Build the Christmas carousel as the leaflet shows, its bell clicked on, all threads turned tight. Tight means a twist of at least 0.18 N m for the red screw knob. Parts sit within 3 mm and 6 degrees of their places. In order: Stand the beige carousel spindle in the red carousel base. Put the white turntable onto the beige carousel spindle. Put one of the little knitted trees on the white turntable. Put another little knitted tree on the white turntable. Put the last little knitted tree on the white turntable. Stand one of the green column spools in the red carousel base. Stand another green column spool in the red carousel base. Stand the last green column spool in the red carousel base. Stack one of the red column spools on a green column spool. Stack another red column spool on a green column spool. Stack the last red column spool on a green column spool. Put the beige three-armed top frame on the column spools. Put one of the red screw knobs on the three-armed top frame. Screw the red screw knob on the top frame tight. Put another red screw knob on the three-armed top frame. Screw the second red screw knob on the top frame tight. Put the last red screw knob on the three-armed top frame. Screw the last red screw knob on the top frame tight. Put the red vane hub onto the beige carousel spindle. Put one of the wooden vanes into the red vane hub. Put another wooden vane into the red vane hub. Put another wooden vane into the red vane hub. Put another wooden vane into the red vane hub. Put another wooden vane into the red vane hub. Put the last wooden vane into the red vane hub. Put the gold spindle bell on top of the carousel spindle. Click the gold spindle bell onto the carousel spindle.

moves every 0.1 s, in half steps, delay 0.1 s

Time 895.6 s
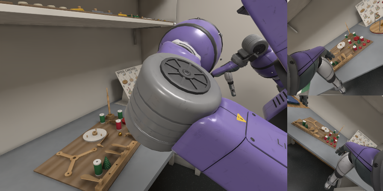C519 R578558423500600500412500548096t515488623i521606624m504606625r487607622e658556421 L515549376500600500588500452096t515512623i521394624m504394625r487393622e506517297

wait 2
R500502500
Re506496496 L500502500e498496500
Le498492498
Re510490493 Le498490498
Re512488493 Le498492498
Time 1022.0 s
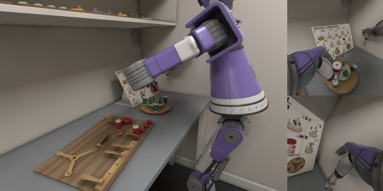C519 R544580606495591542488458590096t515488623i521606624m504606625r487607622e599492575 L514576509543583535563500422014t515474624i515436626m507455563r490457556e493530399

L498504504494502498500
L498508502
L498510500
L500510498
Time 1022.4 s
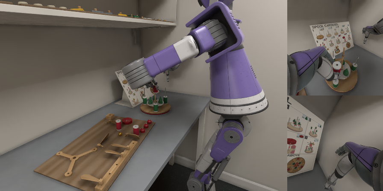C519 R544580606495591542488458590096t515488623i521606624m504606625r487607622e599492575 L513577509544584532562497422014t515474624i515436626m507455563r490457556e492530401

L500510498
L500510500
L500508500
L500504500
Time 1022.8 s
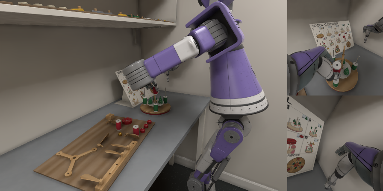C519 R544580606495591542488458590096t515488623i521606624m504606625r487607622e599492575 L513579509544584532562497422014t515474624i515436626m507455563r490457556e493531400

hold
hold
L500514500
L502530500500498500500
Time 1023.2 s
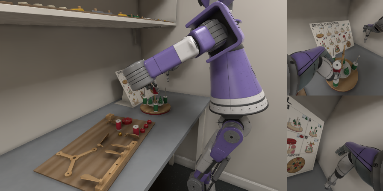C519 R544580606495591542488458590096t515488623i521606624m504606625r487607622e599492575 L513581509544584532562497422014t515474624i515436626m507455563r490457556e493532400

L502548500
L500560500
L500560500
L500546500e508516505
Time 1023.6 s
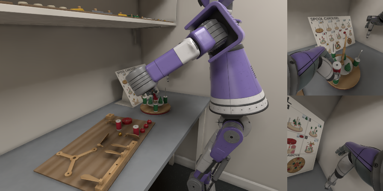C519 R544580606495591542488458590096t515488623i521606624m504606625r487607622e599492575 L513592509544584532563497422014t515474624i515436626m507455563r490457556e496538401

L500526500
hold
hold
hold
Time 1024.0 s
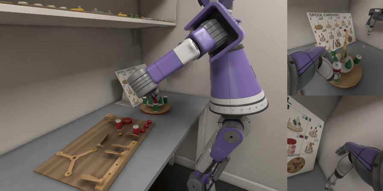C519 R544580606495591542488458590096t515488623i521606624m504606625r487607622e599492575 L513596509544584532563497422014t515474624i515436626m507455563r490457556e496538402

L500502500t501492498i501507498
Lt500501500i500501500
Li500499500
Lt500501500i500498500
Lt500502500i500498500
Lt500503500i500497500
Lt500507500i500491500m500501504r500501504
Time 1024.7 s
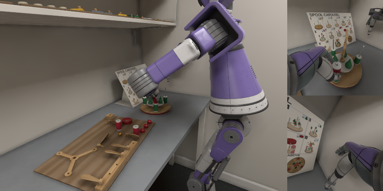C519 R544580606495591542488458590096t515488623i521606624m504606625r487607622e599492575 L513596509544584532563497422018t515477624i515434626m507455563r490457556e497539402

Li500491500m500501506r500502506
Lt500503500m499500506r500503507
Lm499500506r500501505
Lm499500505r500500504
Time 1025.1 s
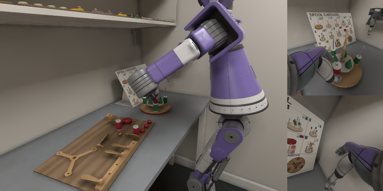C519 R544580606495591542488458590096t515488623i521606624m504606625r487607622e599492575 L513596509544584532563497422028t515482625i515424626m506456569r490460563e497539402

Lm500501504
L494494494m500500502
L479484483
L470474476500498500500m500500501
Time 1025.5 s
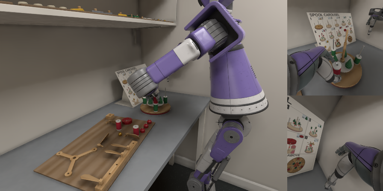C519 R544580606495591542488458590096t515488623i521606624m504606625r487607622e599492575 L512595508544584532563497422027t515482625i515424626m506457574r490459566e496537400

L470468476500494500500
L466468466500490500500
L451476449502484500500
L436486438502478500500
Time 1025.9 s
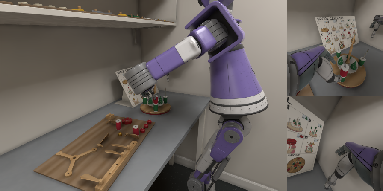C519 R544580606495591542488458590096t515488623i521606624m504606625r487607622e599492575 L504588501542584535567497426027t515482625i515424626m506457574r490459566e496531391

L430496432500472500500
L427502429500468500500e520474441
L429506430502468500500
L427510429502466502500
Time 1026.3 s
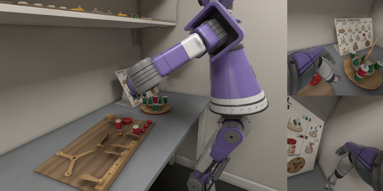C519 R544580606495591542488458590096t515488623i521606624m504606625r487607622e599492575 L489587486533583544582498443027t515482625i515424626m506457574r490459566e501525377

L429516430500466502500
L432520432500466500500
L429524430502468500500
L434528434502472502500
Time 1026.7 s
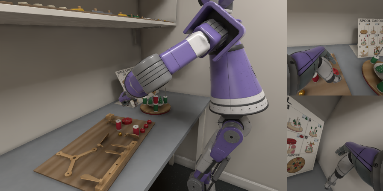C519 R544580606495591542488458590096t515488623i521606624m504606625r487607622e599492575 L473591471520583552594499465027t515482625i515424626m506457574r490459566e506523369

L438532440500474502500
L449538449500478500500
L464542464500486500500
L481534481500492502500e500512506
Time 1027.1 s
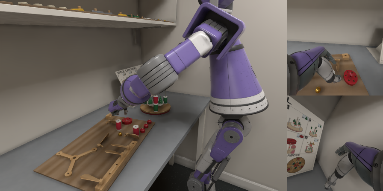C519 R544580606495591542488458590096t515488623i521606624m504606625r487607622e599492575 L460599458511583555598499482027t515482625i515424626m506457574r490459566e508525368

L492516493e498504504
Le500502502
hold
hold
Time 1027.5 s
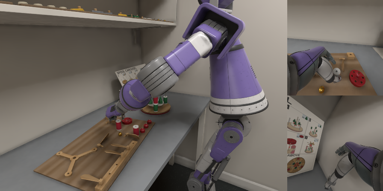C519 R544580606495591542488458590096t515488623i521606624m504606625r487607622e599492575 L458602457508583556599500485027t515482625i515424626m506457574r490459566e508526368

L500514502
L500528502
L500534500498498500500
L500532500
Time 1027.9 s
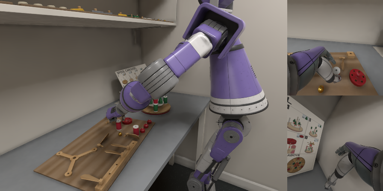C519 R544580606495591542488458590096t515488623i521606624m504606625r487607622e599492575 L458606457509583555599500485027t515482625i515424626m506457574r490459566e509529370

L502532500500500500500
L500528500
L500518500
hold
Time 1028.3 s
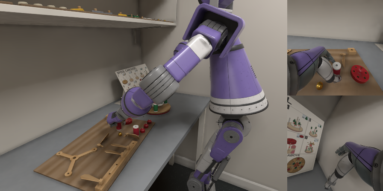C519 R544580606495591542488458590096t515488623i521606624m504606625r487607622e599492575 L458612457508583555599500485027t515482625i515424626m506457574r490459566e510533371

hold
hold
Lt500495500i500507500
hold
Lt500495500i500507500
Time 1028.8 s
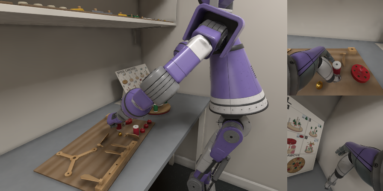C519 R544580606495591542488458590096t515488623i521606624m504606625r487607622e599492575 L458613457508583555599500485021t515479625i515429626m506457574r490459566e510533371

Lt500495500i500507500
Lt500495500i500507500
Lt500495500i500508500
Lt500499500i500504499
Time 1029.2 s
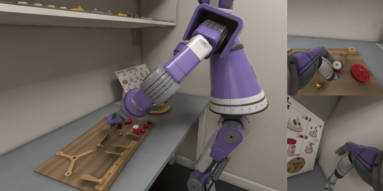C519 R544580606495591542488458590096t515488623i521606624m504606625r487607622e599492575 L458612457508583555599500485014t515475625i515435627m506457574r490459566e510533371

Lt501493498i501509497m500500499r500500499
Lt501487496i502513495m500500497r500500497
Lt501483495i502514495
L500494500m500500497r500500497
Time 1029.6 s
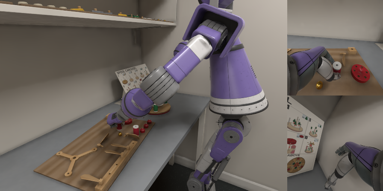C519 R544580606495591542488458590096t515488623i521606624m504606625r487607622e599492575 L458613457508583555599500485013t515475624i515437625m506457572r490459563e510533371

L500482500i502514496m500500497r500500497
L500474500t501485497m500500497
L500472500m500500497r500500497
L503468508
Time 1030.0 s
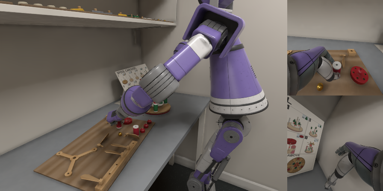C519 R544580606495591542488458590096t515488623i521606624m504606625r487607622e599492575 L458608457508583555599500485013t514474624i515436626m506456569r490459560e509530370

L507460518t502485496m500500497r500499497
L516454537
L526450560m500500497r500499498
L533450574500502500500
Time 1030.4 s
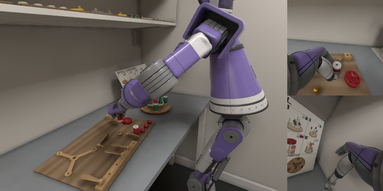C519 R544580606495591542488458590096t515488623i521606624m504606625r487607622e599492575 L462598465508583555599500485013t515474624i515436626m506456565r490458557e507528371

L537452582i502515495m500499498r500499499e476512536
L540456588500502500500
L538460586
L538460588500502500500
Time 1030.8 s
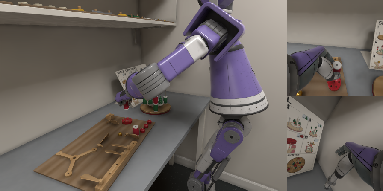C519 R544580606495591542488458590096t515488623i521606624m504606625r487607622e599492575 L470588484509583555599500484013t515474624i515436625m506455564r490457556e502533380

L540462590
L540466590500502500500e481524577
L540468590e481520583
L538470590500502500500
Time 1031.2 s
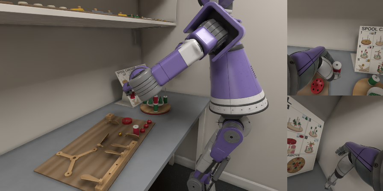C519 R544580606495591542488458590096t515488623i521606624m504606625r487607622e599492575 L478580504509583555599500483013t515474624i515436625m506455563r490457556e498539397

L542474592
L542472592
L540476594500502500500e500510598
L540482592e504502598
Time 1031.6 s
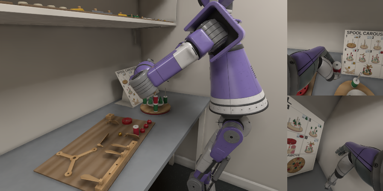C519 R544580606495591542488458590096t515488623i521606624m504606625r487607622e599492575 L487575524511583554598500482013t515474624i515436625m506455563r490457556e497543418

L540488592e514504595
L535498578e519506581
L528514556e520508557
L516516535
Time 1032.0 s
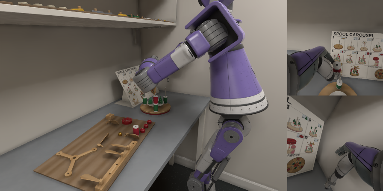C519 R544580606495591542488458590096t515488623i521606624m504606625r487607622e599492575 L495575541511583554598499481013t515474624i515436625m506455563r490457556e501544436

L507508514
hold
hold
hold
L498504500500502500500
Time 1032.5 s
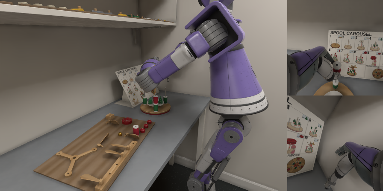C519 R544580606495591542488458590096t515488623i521606624m504606625r487607622e599492575 L496576543511583554598500481013t515474624i515436625m506455563r490457556e502545438

L498510498500502498500
L498512498
L498512498
L500512500t500485496m500500499
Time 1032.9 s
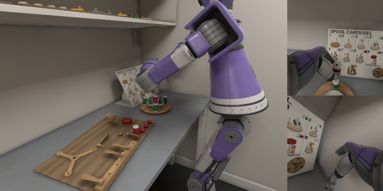C519 R544580606495591542488458590096t515488623i521606624m504606625r487607622e599492575 L495578543512583554598499480013t515474624i515436625m506455563r490457556e502545437

L500510500
L500506500
L500502500
hold
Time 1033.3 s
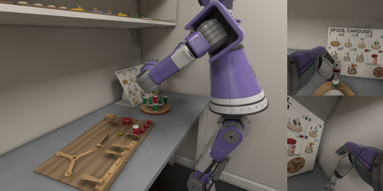C519 R544580606495591542488458590096t515488623i521606624m504606625r487607622e599492575 L495579543512583554598499480013t514474624i515436625m506455563r490457556e502546437

hold
L500512502498500498500
L500528502496500498500
L502548502
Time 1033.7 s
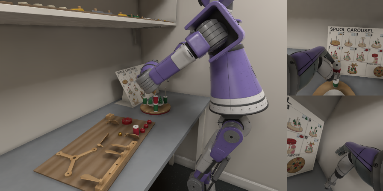C519 R544580606495591542488458590096t515488623i521606624m504606625r487607622e599492575 L495583543513584553598498480013t514474624i515436625m506455563r490457556e503547437

L502560502e512516499
L500560500
L500546500
L500526500
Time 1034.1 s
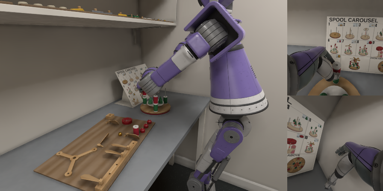C519 R544580606495591542488458590096t515488623i521606624m504606625r487607622e599492575 L495595543513584553598498480013t514474624i515436625m506455563r490457556e506551437

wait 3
Lt501492498i501508498
Lt499500500i500501500
Lt500501500i500499500
Lt500501500i500499500
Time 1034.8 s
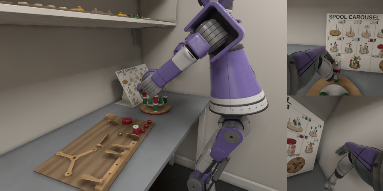C519 R544580606495591542488458590096t515488623i521606624m504606625r487607622e599492575 L495596543513584553598498480015t513475624i515435626m506455563r490457556e506551437

Lt500502500i500498500
Lt500503500i500498500
Lt501508500i500491500m500501504r500501504
Lt501506500m500501506r500501505
Lt501503500m500500507r500501505
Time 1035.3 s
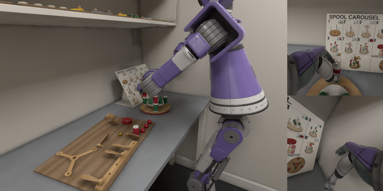C519 R544580606495591542488458590096t515488623i521606624m504606625r487607622e599492575 L495595543513584553598498480024t514481624i515429626m506456565r490458558e506551437

Lt501500500m500500506r500501505
Lm500500505r500501505
Lm500500504
L499496490
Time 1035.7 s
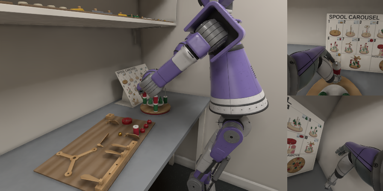C519 R544580606495591542488458590096t515488623i521606624m504606625r487607622e599492575 L495595543513584553598498480027t515482624i515425626m506456572r490459565e506551437

L494486474
L492476462
L493468458
L494470444e479486447
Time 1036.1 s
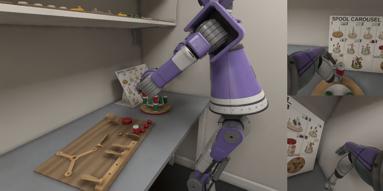C519 R544580606495591542488458590096t515488623i521606624m504606625r487607622e599492575 L494592537512584553598498481027t515482624i515425626m506456574r490459566e504550430

L491478422e477484425
L488486407e484486409
L489494398500498500500e491484398
L489496394e495478394
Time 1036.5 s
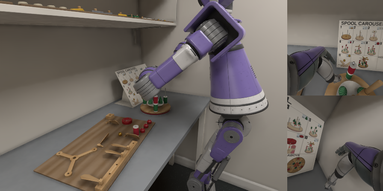C519 R544580606495591542488458590096t515488623i521606624m504606625r487607622e599492575 L492587519512584553598498481027t515482624i515425626m506456574r490459566e500547411

L489502392e501474392
L487504397500500500500e509468395
L487506395502498500500e515458395
L487508395
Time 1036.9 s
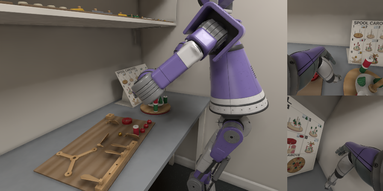C519 R544580606495591542488458590096t515488623i521606624m504606625r487607622e599491575 L490587496511584553598499482027t515482624i515425626m506456574r490459566e502539388

L489514392500498500500
L487512397
L487514397
L487518397500498500500
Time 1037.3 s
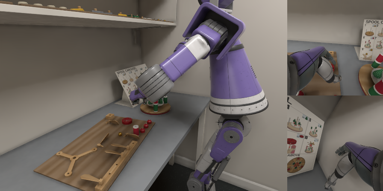C519 R544580606495591542488458590096t515488623i521606624m504606625r487607622e599492575 L487590473510584554599499483027t515482624i515425626m506456574r490459566e509527368

L487522395
L490524400
L490530404502500500500
L491534418
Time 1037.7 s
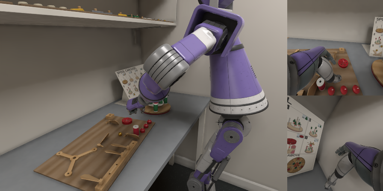C519 R544580606495591542488458590096t515488623i521606624m504606625r487607622e599492575 L485594450509583555599500484027t515482624i515425626m506456574r490459566e515513357

L492538442500498500500
L496532466
L499514488
L498504496
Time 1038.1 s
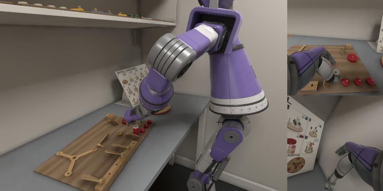C519 R544580606495591542488458590096t515488623i521606624m504606625r487607622e599492575 L484601439509583555599500485027t515482624i515425626m506456574r490459566e516511356

hold
hold
L500514502
L500530502
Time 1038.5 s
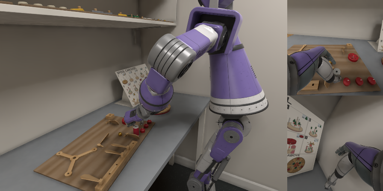C519 R544580606495591542488458590096t515488623i521606624m504606625r487607622e599492575 L484602439509583555599500485027t515482624i515425626m506456574r490459566e516512356

L500536500
L500534500
L500534500e497524510
L500530500
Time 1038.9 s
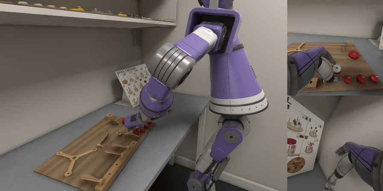C519 R544580606495591542488458590096t515488623i521606624m504606625r487607622e599492575 L484610439509583555599500485027t515482624i515425626m506456574r490459566e516519358

L500518500500500502500
hold
hold
hold
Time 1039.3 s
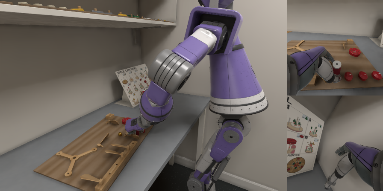C519 R544580606495591542488458590096t515488623i521606624m504606625r487607622e599492575 L484613439508583555599500485027t515482624i515425626m506456574r490459566e516520359

Lt500495500i500507500
hold
Lt500495500i500507500
Lt500496500i500507499
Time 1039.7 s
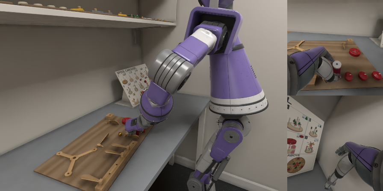C519 R544580606495591542488458590096t515488623i521606624m504606625r487607622e599492575 L484613439508583555599500485019t515477624i515431626m507456574r490459566e516520359

Lt500496500i500507500
Lt500496500i500506500
Lt500498499i500503499
Lt500492498i501508497m500500498r500500499
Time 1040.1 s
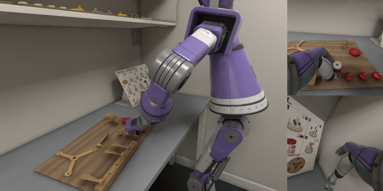C519 R544580606495591542488458590096t515488623i521606624m504606625r487607622e599492575 L484613439508583555599500485015t515476625i515435626m507456574r490459566e516520359

Lt501486497i502512496m500500497r500500497
Lt501485496i502513496
L500494500t501484496i502514496m500500497r500500497
L500482500m500500497r500500497
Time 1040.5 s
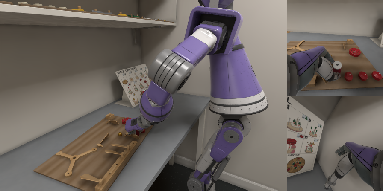C519 R544580606495591542488458590096t515488623i521606624m504606625r487607622e599492575 L484612439508583555599500485013t515474624i515436625m507456571r490459563e516520359

L498472500m500500497
L500470500m500500497r500500497
L502466504
L507458512500502500500t502486497m500500497r500499497
